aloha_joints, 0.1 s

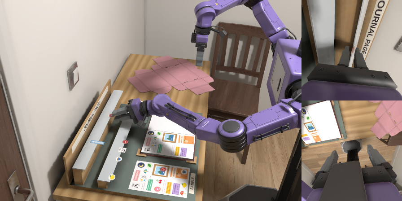R joints 143 24 58 96 105 100 -156, 459 -80 285, 0 0 -100, 0 -100 0, 94. L joints 72 32 98 73 0 50 150, 783 179 104, 92 0 -38, 38 0 92, 19. Torso joints 727. Base. Camera 455 1256 919, 14 -82 -55, -98 -18 2
[1.254, 0.554, 1.717, 1.270, -0.004, 0.865, 2.622, 0.20, 2.491, 0.421, 1.012, 1.671, 1.841, 1.747, -2.723, 1.00, 0.727, 0.000, 0.000, 0.000]

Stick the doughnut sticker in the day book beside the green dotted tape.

[1.261, 0.536, 1.719, 1.233, 0.012, 0.847, 2.613, 0.20, 2.492, 0.421, 1.012, 1.672, 1.841, 1.748, -2.723, 1.00, 0.727, 0.000, 0.000, 0.000]
